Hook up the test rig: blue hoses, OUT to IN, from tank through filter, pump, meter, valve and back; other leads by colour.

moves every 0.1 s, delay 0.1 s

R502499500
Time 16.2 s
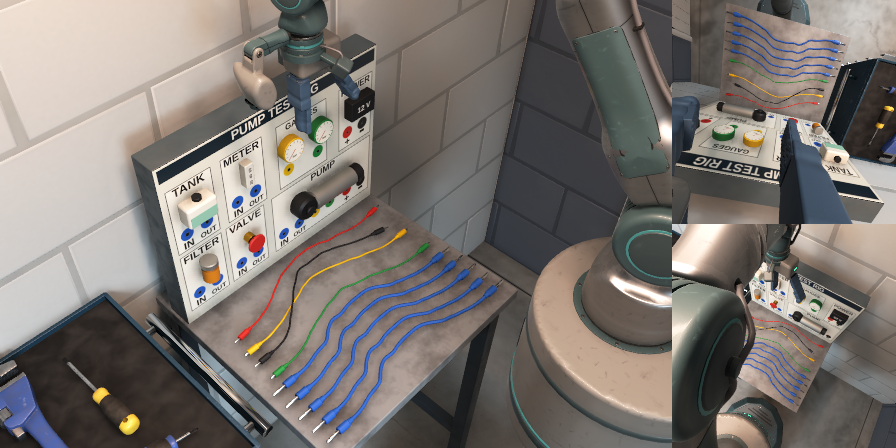C545 R490684492500600501425501434090e567585447

B495499500
B482496500
B467493500
B457490500
R505496497 B454489500
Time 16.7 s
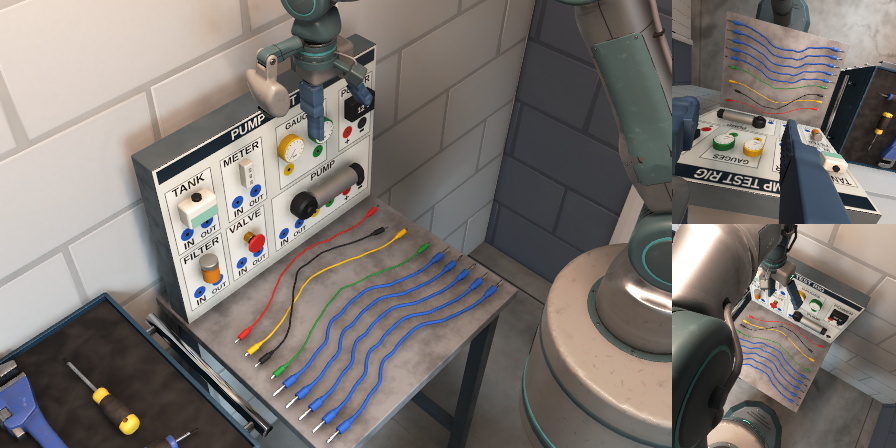C545 R500684484500600501425501434090e578585439

B460491500
B473494500
B489498500
hold
hold
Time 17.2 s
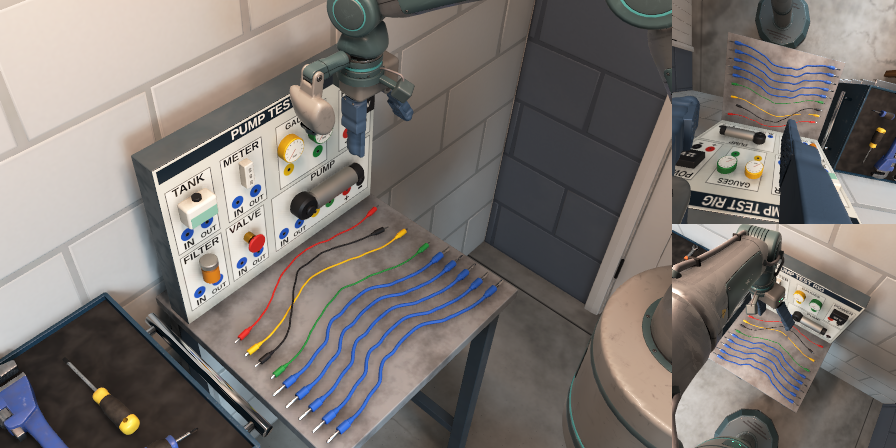C545 R510684477500600501425501434090e586586433

hold
hold
hold
hold
hold
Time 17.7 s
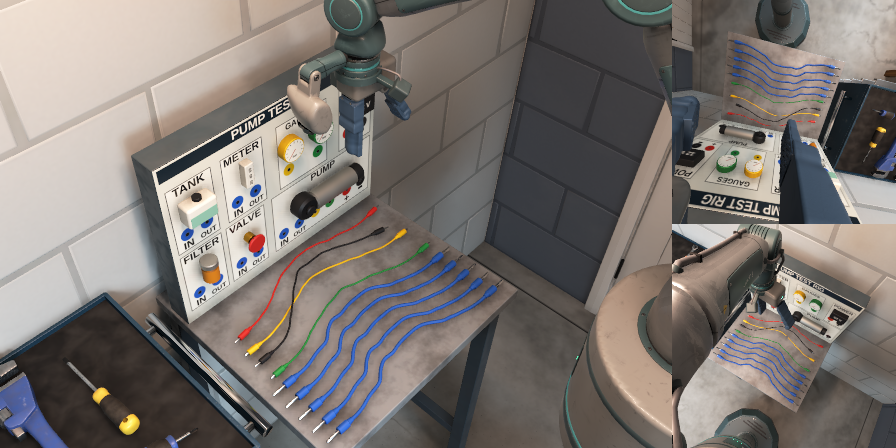C545 R510684477500600501425501434090e587585432

hold
R502500499
R503504499e499507501
R502509499e499513501
R502513500e498517501
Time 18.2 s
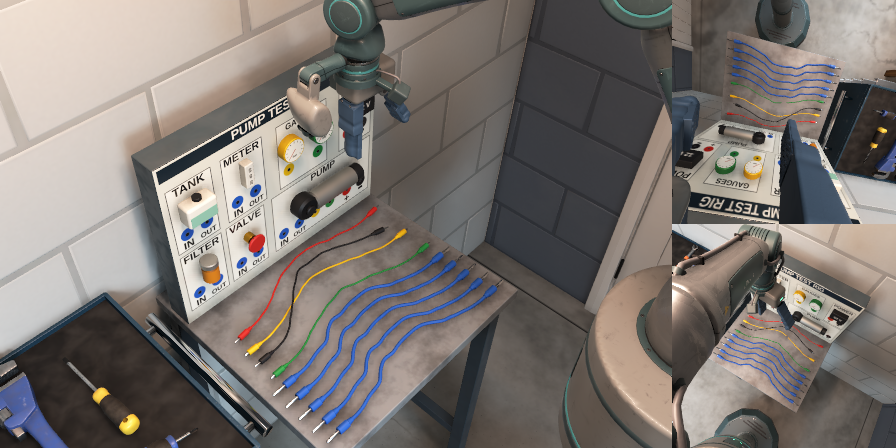C545 R510687477500600501425501434090e587588432

R501516500e498519502
R502520500e498521502
R502523500e497523502
R502523500e497523502
R502520500e498522502
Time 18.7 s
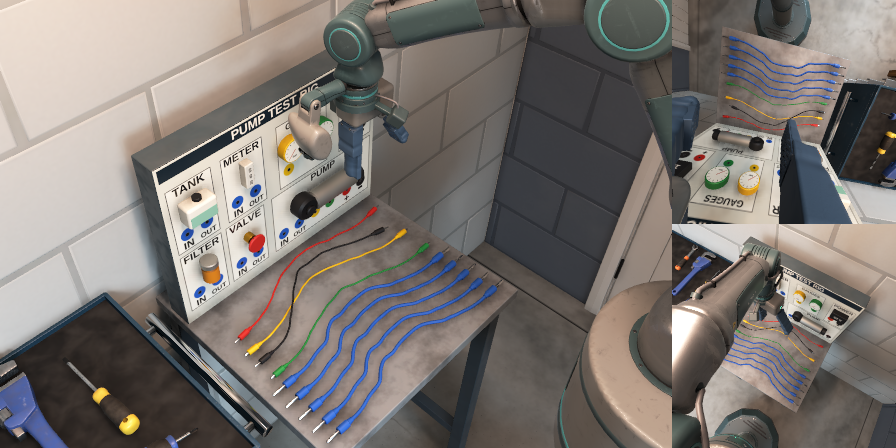C545 R510698477500600501425501434090e586596433

R501518500e498521501
R501518500e498521501
R502519499e498521501
R502518499e499521501
R501518500e498522501
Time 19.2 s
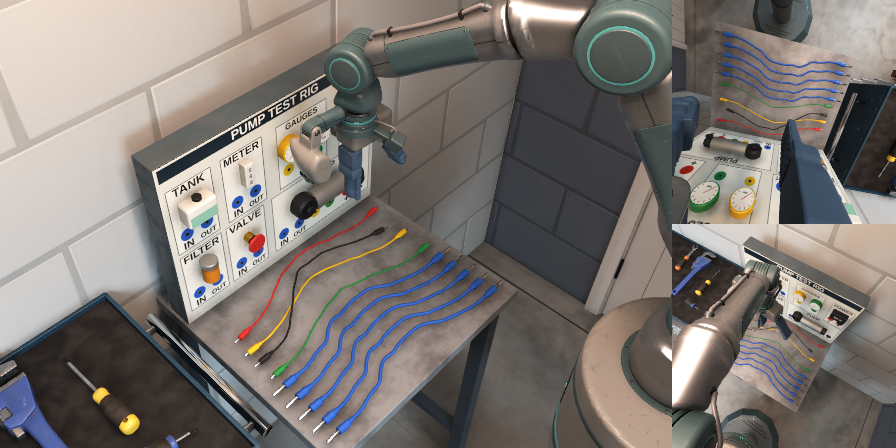C545 R510709477500600501425501434090e586607433

R501518500e498522501
R502518500e499522501
R502519500e499522501
R502519500e498522501
R502520500e498522502
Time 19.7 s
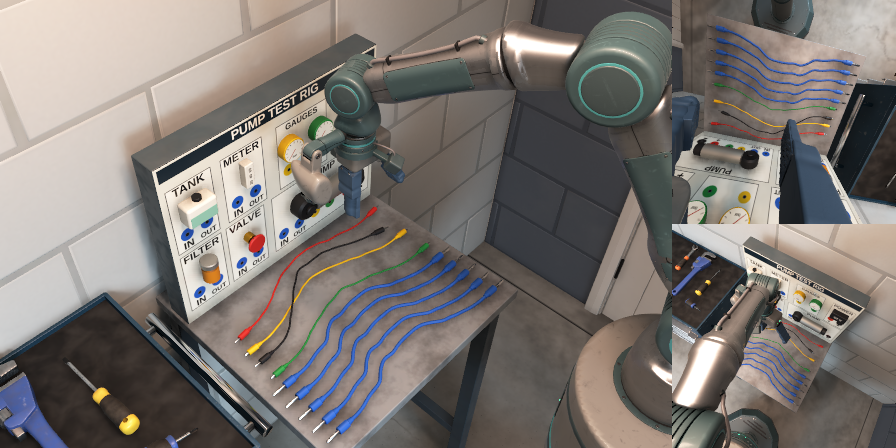C545 R510720477500600501425501434090e586619433

R502519500e498522501
R501518500e498522501
R501519500e498522501
R502519499e498522501
R502520499e498522501
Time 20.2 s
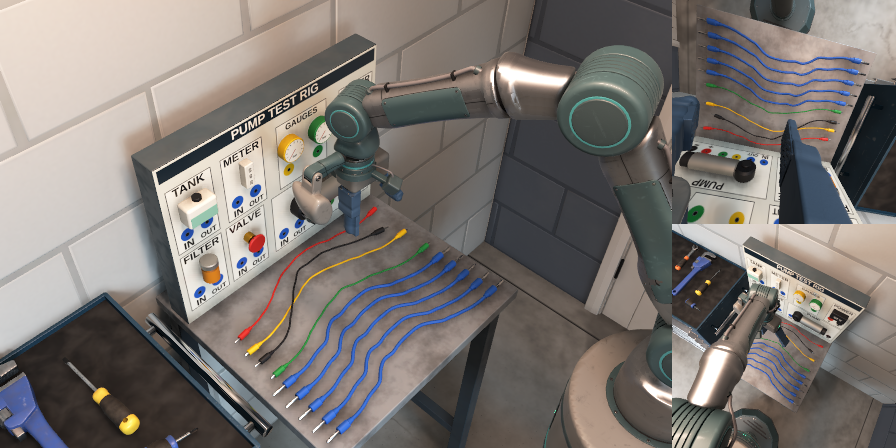C545 R510732477500600501425501434090e586632433

R501518500e499522501
R501520500e498523502
R502520500e498522501
R502519500e498521501
R502518500e499521501
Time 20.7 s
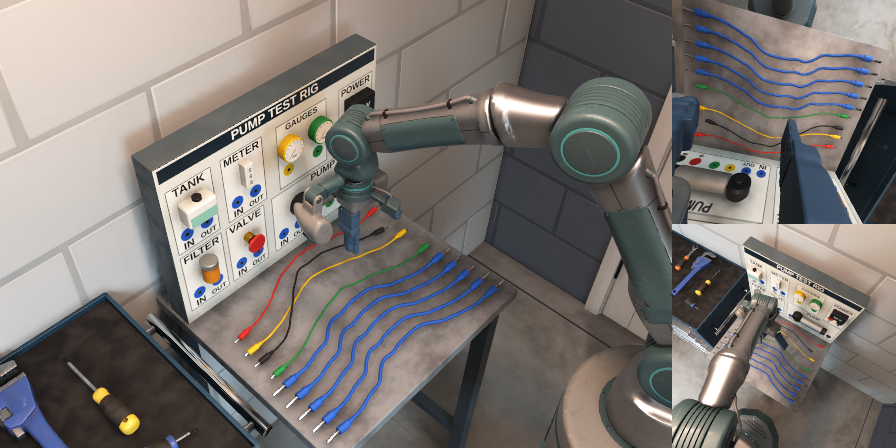C545 R510743477500600501425501434090e586641433

R501518500e499522501
R501519500e498522501
R501518499e498521501
R502518499e499521501
R502518500e499522501
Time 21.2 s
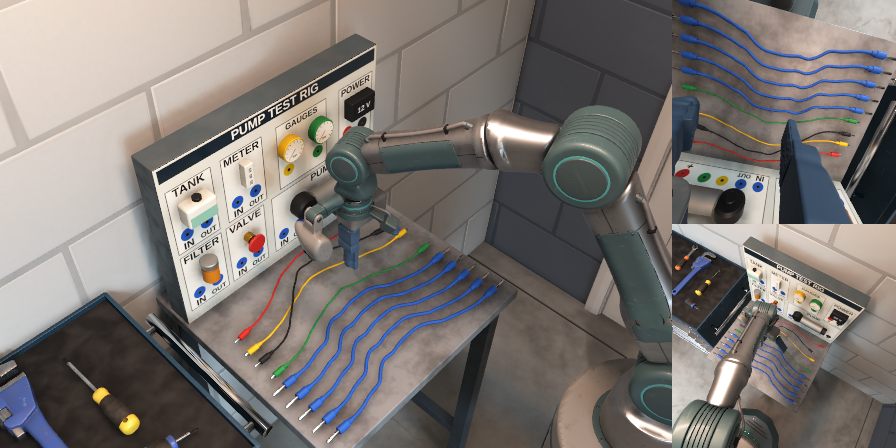C545 R510753477500600501425501434090e586652433

R502516500e499522501
R501513500e500520500
R501508500e499514501
R502504500e498508501
hold
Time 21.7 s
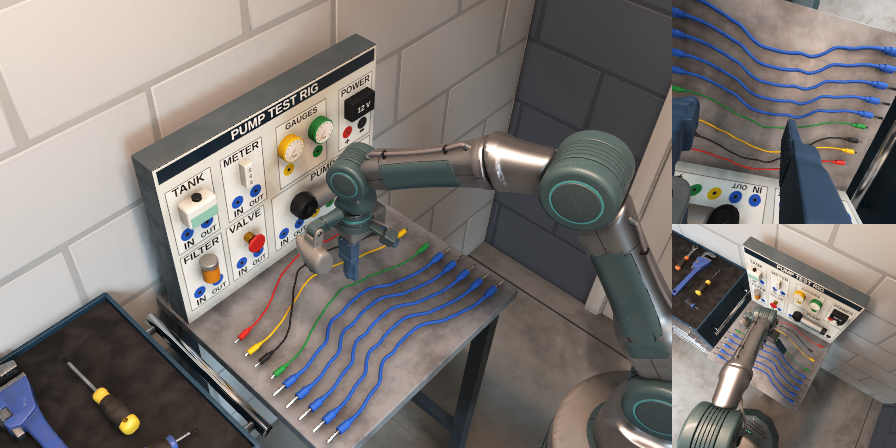C545 R510761477500600501425501434090e587662432

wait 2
R501500499
hold
R502499500500502501500
R502498502501505503500
R504496504502511507496
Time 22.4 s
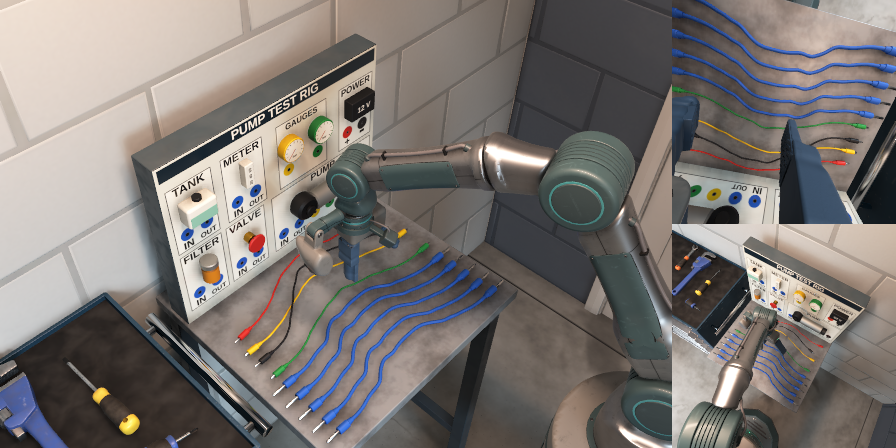C545 R510761477500600501424500435090e587662432

R505493507503518511500
R506491509503523514492
R506491510502525516500
R507491510501526516496
R507491510501526516500
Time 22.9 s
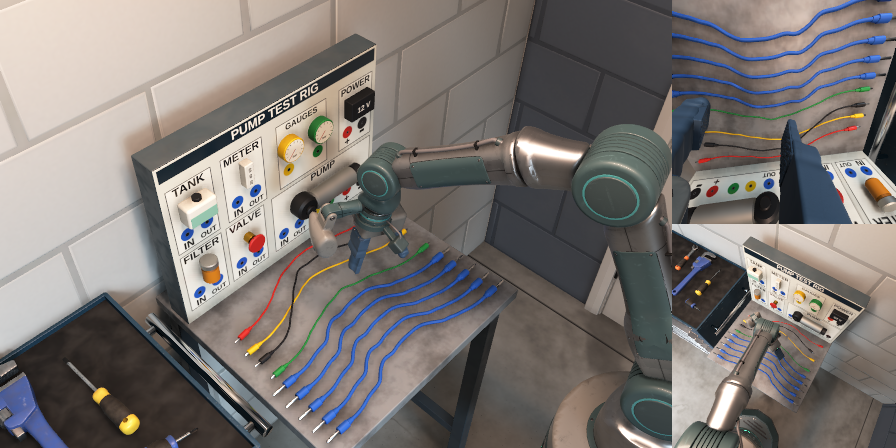C545 R512758481480598508408484464082e598656429

R506491510500526517497
R507491510499525518500
R507491510498525518496
R507492510498525517500
R507494510498525517496
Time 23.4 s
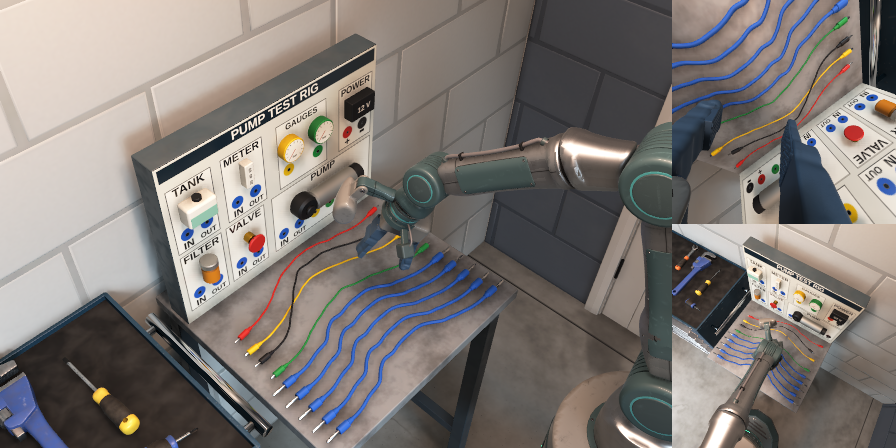C545 R515754486457588522412454510071e610651423

R507495509497524518500
R508496510497524518496
R508497511496524518500
R508499509496522517496
R507500508496517515500
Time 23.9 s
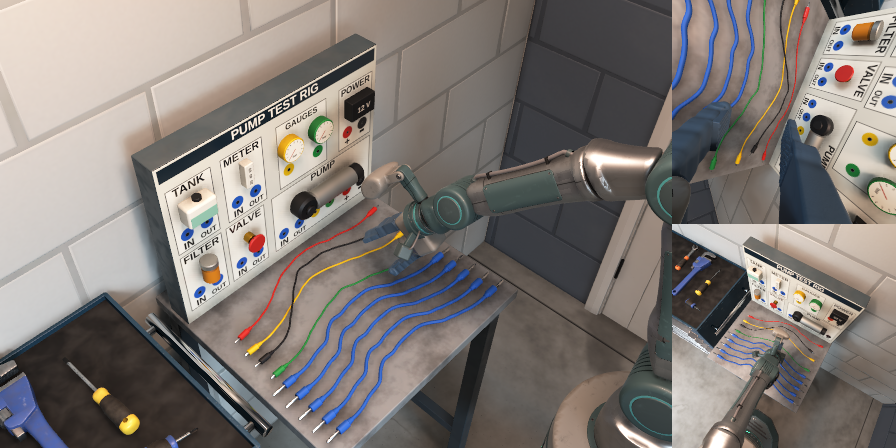C545 R518752492444572540446431548063e616649420

R506501506497513512500
R506501506497512511500
R506502507495514514496
R508505508494518519500
R509507510493520522495
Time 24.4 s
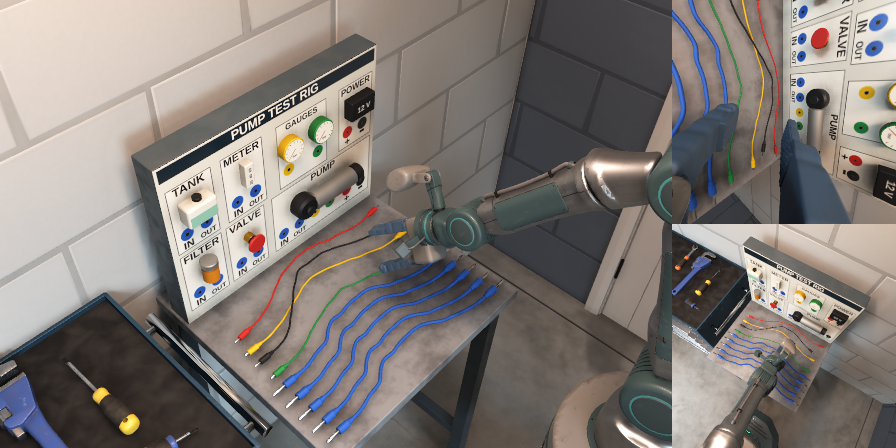C545 R521753496439561551481426565055e616650420

R509509510493521523500
R509510511493521524495
R510511511494521524500
R511510511495520525495
R511510511495518526500
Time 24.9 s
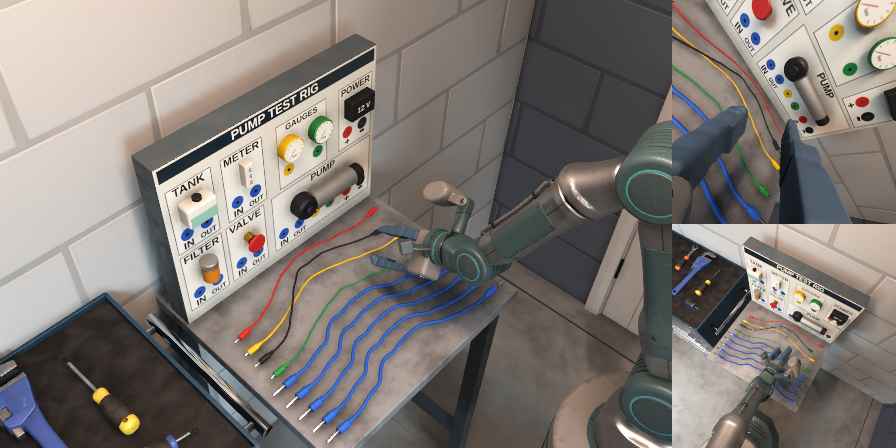C545 R525758502440542568539441570045e607653426

R510511511496516526495
R510510510498515525500
R509508508499511521500
R506505505500507515500
R504501503500504509500
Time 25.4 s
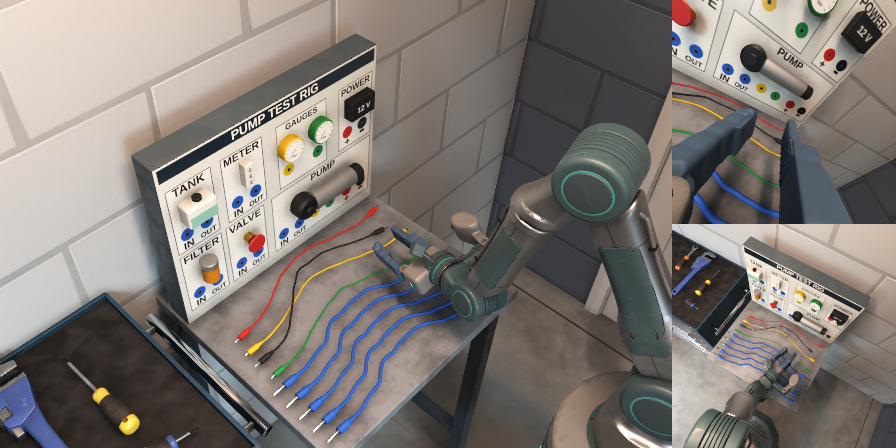C545 R530764507447521582578473557035e590662436

hold
hold
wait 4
R501499499
R502498499
hold
